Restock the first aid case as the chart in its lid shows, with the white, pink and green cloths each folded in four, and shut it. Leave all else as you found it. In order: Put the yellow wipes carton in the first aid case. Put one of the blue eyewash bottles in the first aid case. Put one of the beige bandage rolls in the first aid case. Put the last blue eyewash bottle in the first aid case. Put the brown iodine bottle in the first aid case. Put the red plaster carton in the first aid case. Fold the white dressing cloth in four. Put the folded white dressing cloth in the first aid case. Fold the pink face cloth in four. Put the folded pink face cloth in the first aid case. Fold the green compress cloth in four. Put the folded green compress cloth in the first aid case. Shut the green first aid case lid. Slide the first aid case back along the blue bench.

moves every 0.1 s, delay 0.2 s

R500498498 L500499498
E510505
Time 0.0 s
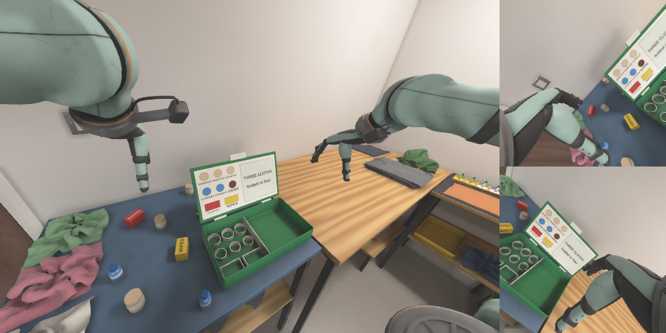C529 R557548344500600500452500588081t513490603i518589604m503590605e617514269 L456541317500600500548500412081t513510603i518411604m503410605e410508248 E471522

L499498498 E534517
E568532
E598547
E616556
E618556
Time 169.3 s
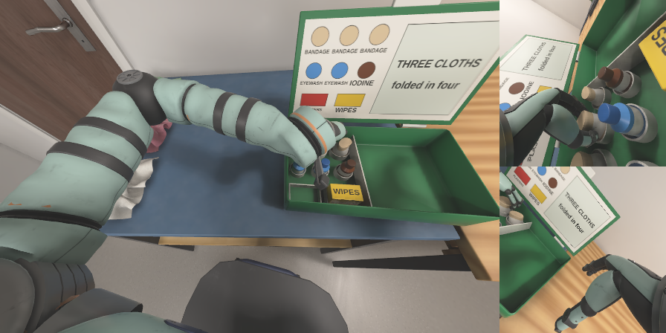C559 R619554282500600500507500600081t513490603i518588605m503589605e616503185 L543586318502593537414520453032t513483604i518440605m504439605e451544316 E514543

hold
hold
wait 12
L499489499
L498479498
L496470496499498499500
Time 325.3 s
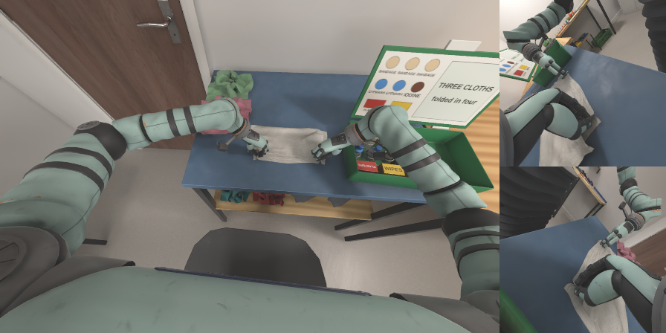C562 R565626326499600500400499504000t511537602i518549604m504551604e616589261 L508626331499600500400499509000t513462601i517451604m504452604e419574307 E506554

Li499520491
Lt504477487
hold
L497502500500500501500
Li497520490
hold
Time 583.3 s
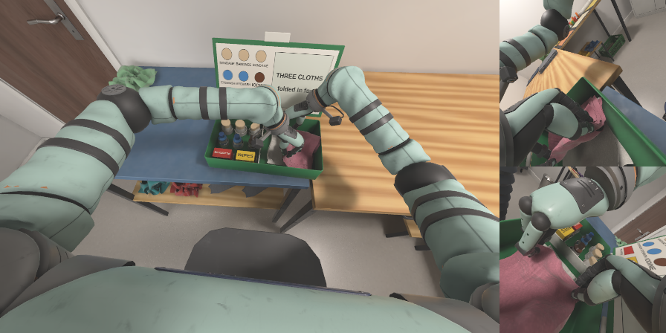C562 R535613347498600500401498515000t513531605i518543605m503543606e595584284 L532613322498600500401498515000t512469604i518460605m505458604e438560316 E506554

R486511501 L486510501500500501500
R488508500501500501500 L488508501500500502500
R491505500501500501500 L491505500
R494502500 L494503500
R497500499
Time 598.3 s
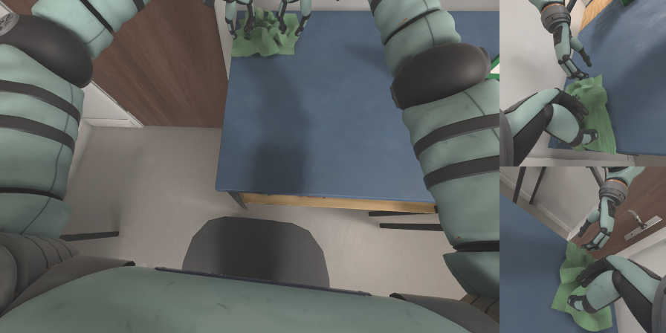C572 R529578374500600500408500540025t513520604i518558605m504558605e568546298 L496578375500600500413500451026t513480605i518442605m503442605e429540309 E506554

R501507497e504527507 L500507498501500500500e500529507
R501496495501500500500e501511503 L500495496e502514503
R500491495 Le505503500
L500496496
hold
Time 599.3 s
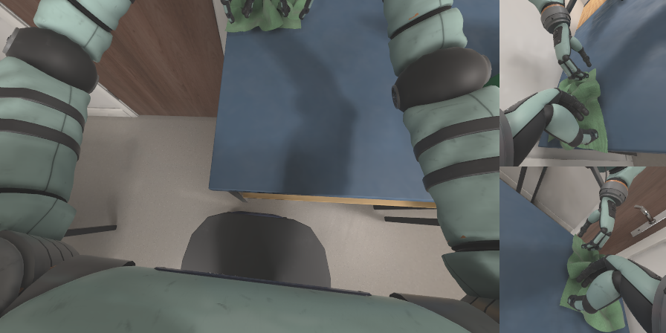C575 R529574368500600500408500539025t513521604i518558605m504558605e569552294 L495574369500600500412500452026t513480605i518442605m503442605e427548305 E506554

R499507501500494500500 L500507501500505500500
R499505500500495500500 L500506501500505500500
R500503499500497500500i500501500 L500504500500503500500
R500502498500498500500 L501502499500502500500
hold
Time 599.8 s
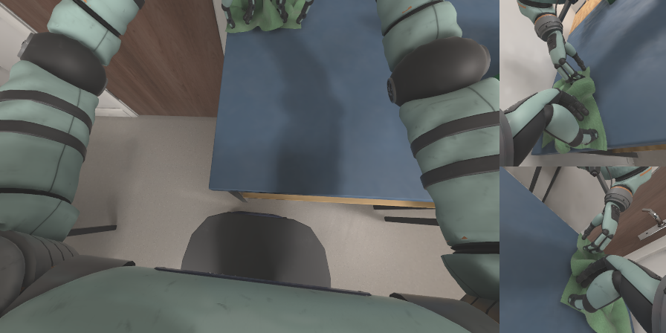C575 R528578370500600500405500530022t513522604i518556605m504557605e565549295 L495578369500600500408500461026t513480605i518442605m503442605e429550306 E506554

hold
L500501499t500499500
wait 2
R500500498
R500501498 Li500500501
Lt501499500
R501501498
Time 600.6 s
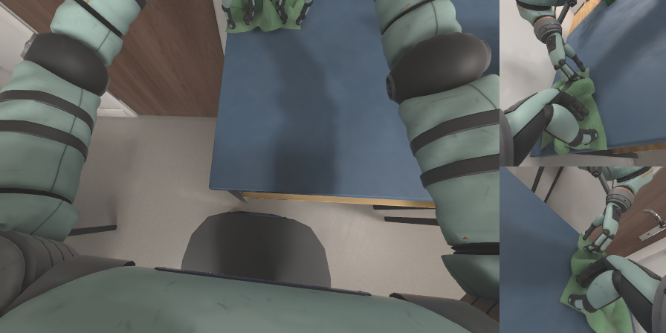C575 R528578370500600499404500529022t513522604i518556605m504557605e564548296 L495578370500600500408500462026t512480605i518442605m503442605e430550306 E506554

hold
L500501499500500501500
Li500499500
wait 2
Rt500504500i500496500m500496500 Lt500495500i500506500m500504500
hold
Rt500504500i500496500m500495500 L500502499t500495500i500506500m500504500
Rt500504500i500496500m500495500 Lt500495500i500507500m500505500
Rt500504500i500496500m500495500 L499501499i500506500
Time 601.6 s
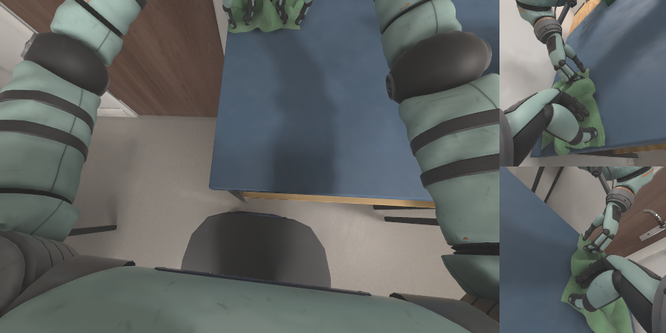C575 R528578370500600500404500529018t513524604i518554605m504554605e564548296 L495578370500600500408500462019t513477605i517445606m503444605e430550306 E506554

Rt500504500i500496500m500495500 Lt500495500i500507500m500505500
Rt500504500i500496500m500495500 Lt500495500i500507499m500505500
Rt500505500i500495500m500495500 Lt500495500i500507499m500505500
Rt500506500i500495500m500495500 Lt500494500i500507499m500505500
Rt500507500i500494500m500495500 Lt500494500m500505500
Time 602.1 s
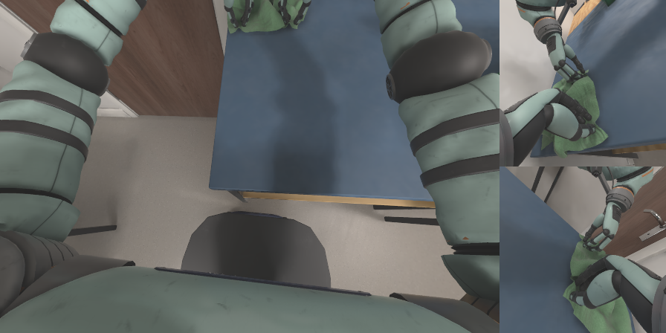C575 R528578370500600500404500529009t513527605i518549605m504547605e564548296 L495578370500600500408500462006t513471605i517454606m503451605e430550307 E506554

Rt500507499i500494499m500495500 Lt500494500i500505499m500505500
R501501498t500503499i500493499m500495500 Lt500493499m500505500
Rt501510497m500498499 Lt500492499m500505500
Rt502520493i498488495m500496497 Lt501491497i499504498m500502499
Rt504530486i498482491m501493495 Lt502479492i498512495m501505497
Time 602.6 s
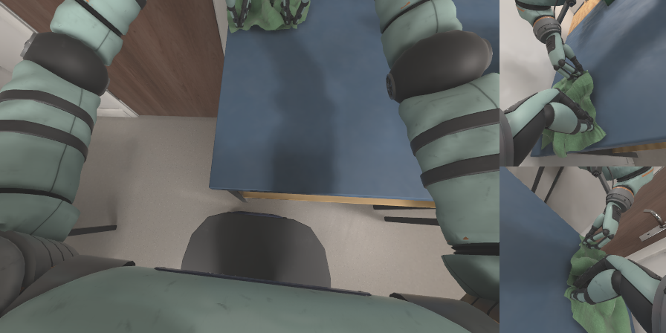C575 R528578370500600500404500529000t512530606i518545606m504541606e564547296 L495578370499600500408499462000t513466606i518459605m503458605e430550307 E506554

Rt504532484i498480490m501491495 Lt504467485i497519490m501509495
R500502498 Lt505465483i497520489m501510495
L501501499m500510494
Ri498479489 L501501499
hold
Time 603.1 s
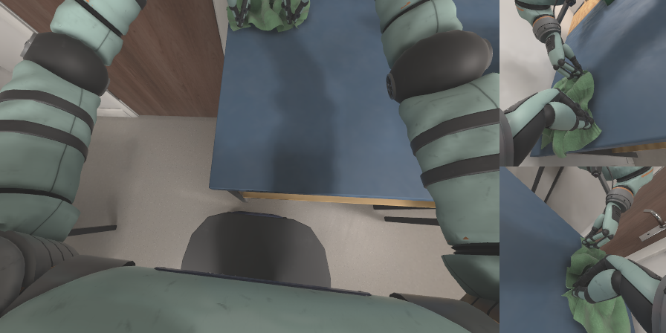C575 R528578370500600500404500529000t512536604i517543606m504536603e564547296 L495578370499600500408499462000t511461605i518461604m504460605e430550306 E506554

Lt505470484
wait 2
R501501497 L500496499
L500491499
L501488499t505470484
L501488498
L500492498
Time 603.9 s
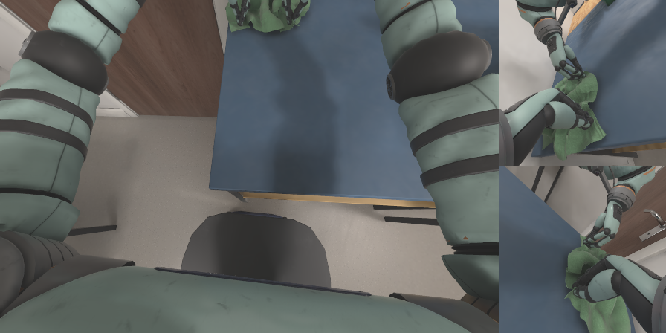C575 R528578370500600499404500529000t512537604i518542605m504536603e564548296 L495577370499600500408499462000t511460604i518461604m505461605e430549306 E506554

L500496499t501502500i500497501m499498501
Lt501503500
hold
Lt501499499i499502499
Lt501496498i499504498m500500499
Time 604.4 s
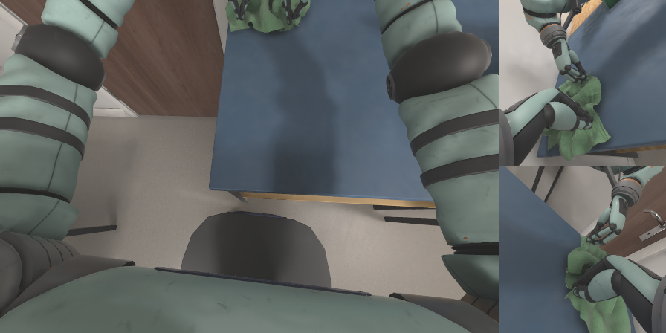C575 R528578370500600499404500529000t512537604i518542605m504536603e564548296 L495574370499600500408499462000t512463605i519457606m504459605e430548307 E506554

Lt501496499i499503499
hold
Lt501496499i500503499
Lt501497499i500502499
Lt501498499
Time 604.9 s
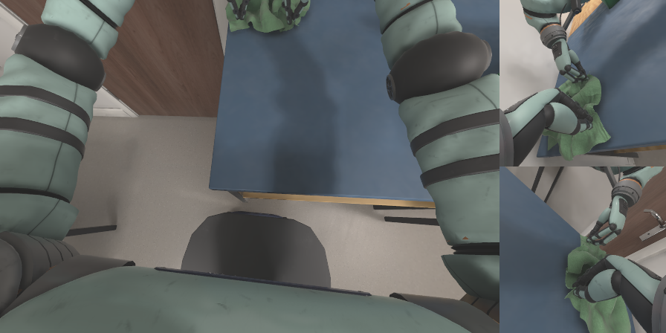C575 R528578370500600499404500529000t512537604i518542605m504536603e564548296 L495574370499600500408499462000t512464605i518457606m504459605e430548307 E506554

hold
Lt500497498
Li500503499
Li500502499
L500498500500496500500t500504500i500496501m499494501
L500497501500492500500t500514501i501487501m499489501
L500497502500488500500t500519501i500482501m500485501
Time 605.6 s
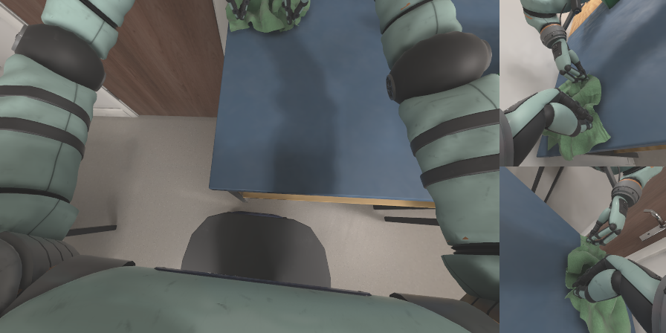C575 R528578370500600499404500529000t512537604i518542605m504536603e564548296 L495574370499600500408499462000t512464604i519458605m504459605e430548307 E506554

L500498502500485500500t500516500i500484500m500485500
L501498502500483500500i499491499
L501498502500482500500
L500499502500482500500t501501500
L500501502500482500500i499501500
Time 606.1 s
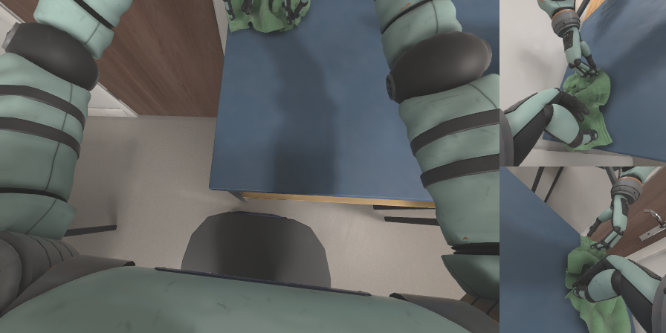C575 R528578370500600499404500529000t512537604i518542605m504536603e564548296 L495573371499600499420499441029t512482604i519439606m503441605e428547306 E506554

L501501501500485500500
L501501500500488500500i500501500
L500501500500491500500t500499500
L500502500500494500500
L500504499
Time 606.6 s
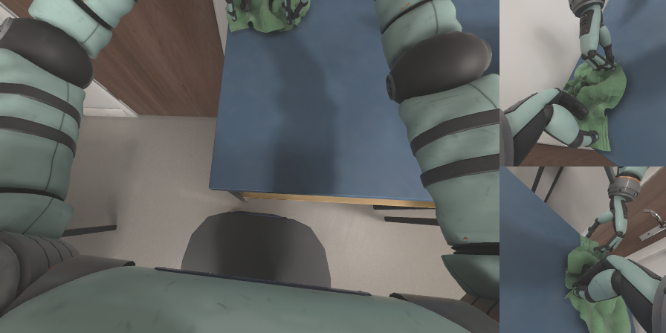C575 R528578370500600499404500529000t512537604i518542605m504536603e564548296 L495574373500600499441499419031t513483604i517440606m503439605e428545306 E506554

L500505499
L500506499
L501505499
L501502499
hold
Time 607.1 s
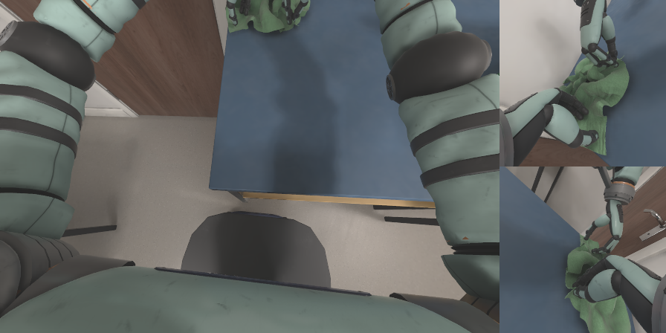C575 R528578370500600499404500529000t512537604i518542605m504536603e564548296 L495577373500600499446499416030t513482604i518440605m503439605e427547306 E506554

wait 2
L500499498
L500500498
L500501499
hold
L500502499500500501500
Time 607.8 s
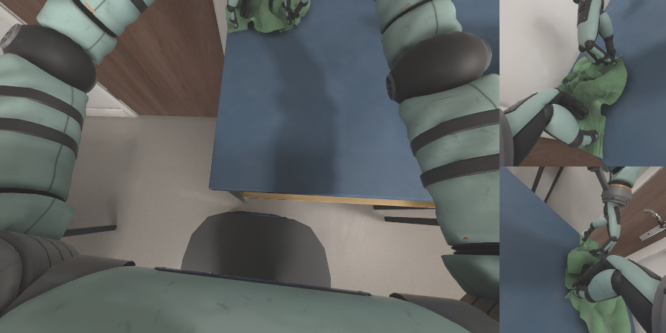C575 R528578370500600500404500529000t512537604i518542605m504536603e564548296 L495578373500600499445499416030t513482604i518440605m503439605e427547306 E506554

Lm501500500
Li500499500
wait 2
Lt500497500i500503500m500503500
Lt500496500i500504500m500504500
L500503499m499504500
Lt500496500i500504500m499504500
L500502499i500504500m500504500
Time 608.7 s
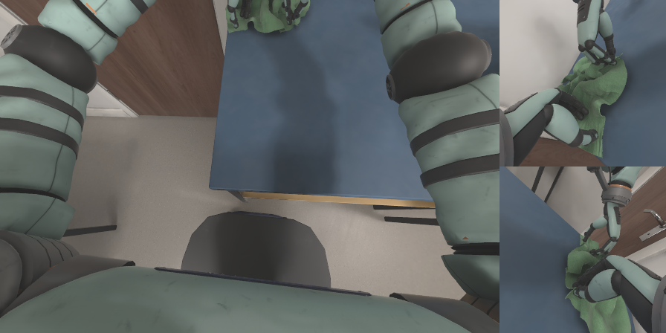C575 R528578370500600500404500529000t512537604i518542605m503536603e564548296 L495578373500600499446499416026t513480604i518441605m504442605e427547306 E506554

Lt500496500m500504500
Li500504500m500504500
L500503499t500496500i500504500m500504500
Lt500496500m500504500
Lt500496500i500504500m500504500
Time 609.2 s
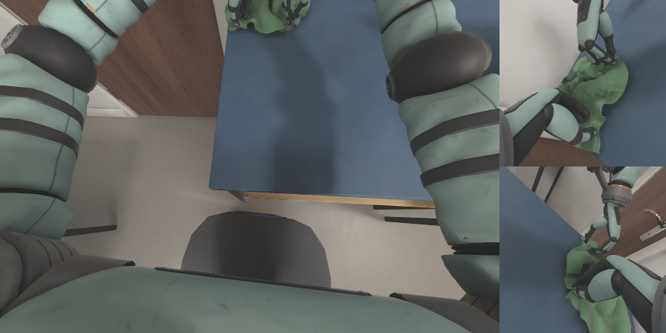C575 R528578370500600500404500529000t512537604i518542605m503536603e564548296 L495578373500600499446499416017t513476604i518446605m503447605e427547306 E506554

Lt500496500i500504500m500504500
L500502500t500496500m500504500
Lt500496500i500504500m500504500
Lt500495500i500504500m500504500
L500503499i500504500m500505500
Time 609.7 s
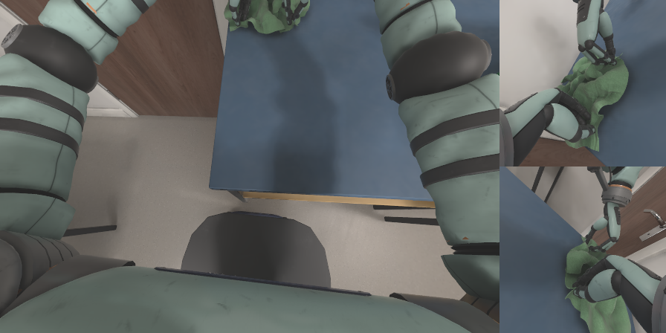C575 R528578370500600500404500529000t512537604i518542605m503536603e564548296 L495578373500600499446499416007t512472604i518452605m503453605e428547306 E506554

Lt501495500i500504500m500505500
Lt501494500i500504500m500505500
Lt501499500i500505500m500505500
L499503499i500506498m500501499
L499503499t501488497i499506498m501504498
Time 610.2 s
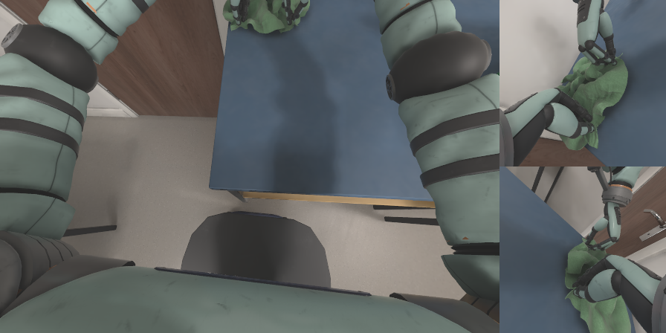C575 R528578370500600500404500529000t512537604i518542605m503536603e564548296 L495578373499600499445499416000t512469605i518456606m503458606e428547307 E506554

Lt502476491i498512495m501507496
Lt504466484i497517491m501511494
L500502500t505465482i497520489m501512493
hold
hold
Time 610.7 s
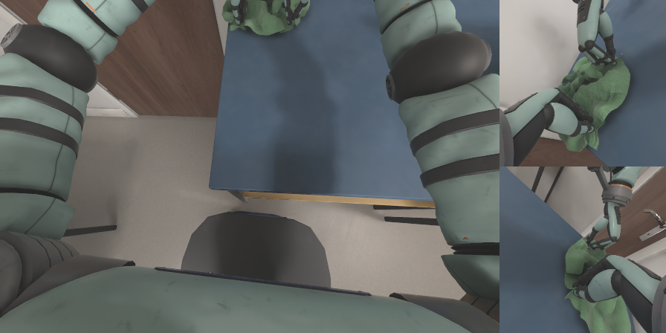C575 R528578370500600500404500529000t512537604i518542605m503536603e564548296 L495578373499600499446499416000t512469606i518458606m504459606e428547306 E506554

Li497520490
Li497519490
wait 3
R501495496 L499496498
R501489495501501500500 L499490497500501500500
R501484494501502500500 L500486496501502499500
R501483493 L500485494t505474485
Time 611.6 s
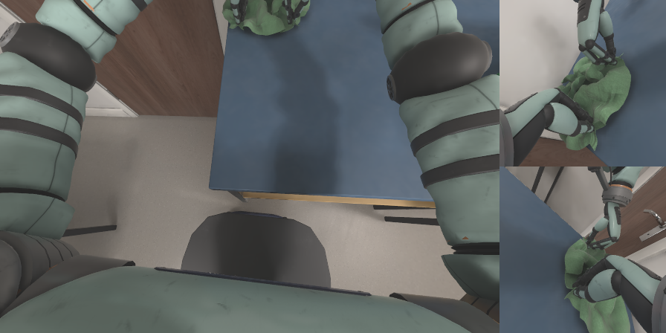C575 R528577369500600500404500529000t512537604i518542605m503536603e565548295 L495577372499600499445499416000t511462604i518461604m504463604e427547306 E506554

R500486494500501501500 L499487495
R500490496500501501500 L499491497500501500500
L500495498
Lt503492497i499504498m500500499
R500499497
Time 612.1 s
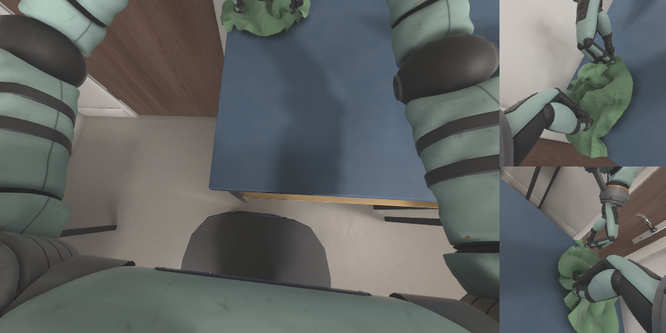C575 R528571368500600500405500531000t512537604i518542605m503536603e567548295 L495571371500600500443500418000t511461603i518462604m504462604e426544306 E506554

Lt503490496i499506498
Lt503487495i499510496m500502499
Lt502492497i499507498m499500500
Lt500500499i499501500m499498501
Lt500504500i499498500m499497501
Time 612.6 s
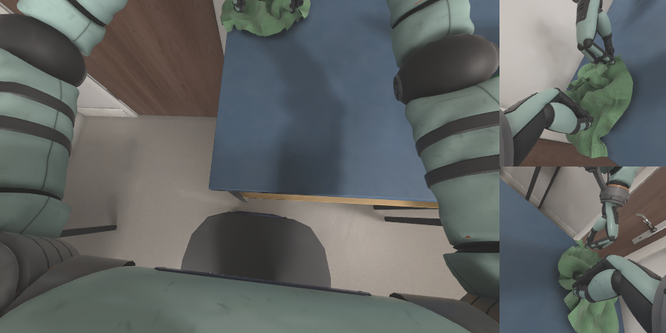C575 R528571368500600500405500531000t512537604i518542605m503536603e567548295 L495571371500600500443500418000t512461604i519459605m504461604e426544306 E506554

hold
Lt500499499i501500500
Lt501496499i501500500m500499500
Lm500501500
L499499499500498500500t501500500i501496501m500498500
L498499498500495500500t501511501i501487502m499490501
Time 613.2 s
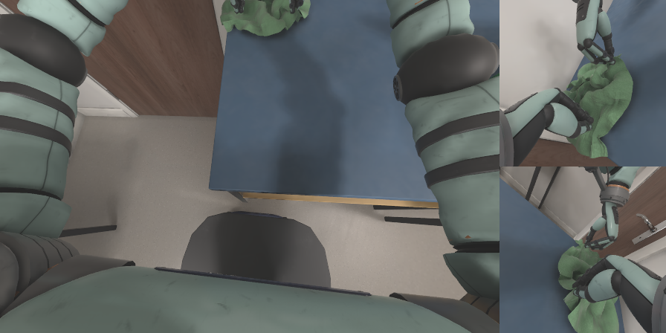C575 R528571368500600500405500531000t512537604i518542605m503536603e567548295 L495571371500600500443500418000t511465604i519460605m502458605e426544306 E506554

L496499497500492500500t501520500i502477502m499484501
L495498497500490500500t501520500i500479501m500486500
L495498498500488500500t500513500i500485499m501487500
L495500498500487501500t500506500i498493498
L495501498500486501500i499498499m501496500
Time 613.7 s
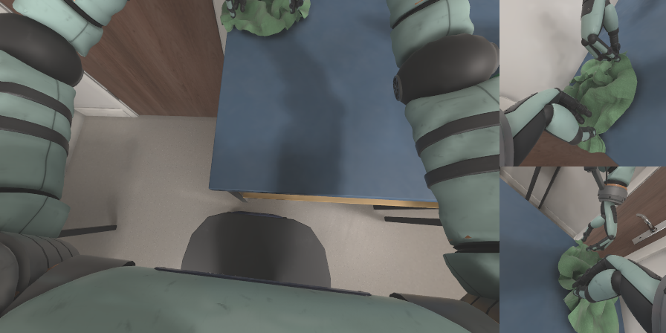C575 R528571368500600500405500531000t512537604i518542605m503536603e567548295 L493571370500600500453500412023t512479604i520443608m502445606e425543305 E506554

L496500498500486500500t501500500i499500499
L497501499500488500500i499501499m501500499
L498502499500490500500
L499502499500493500500i499500500
L499501499500495500500
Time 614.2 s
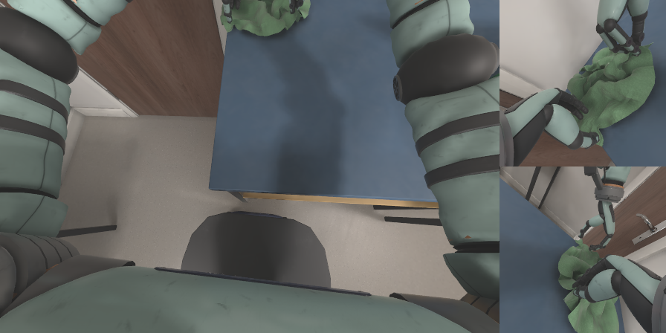C575 R528571368500600500405500531000t512537604i518542605m503536603e567548295 L491572370500600499477499403035t512485604i518437605m503438606e425542306 E506554

L500502498500497500500
L500505498
L500506499
L500506499
L500505499
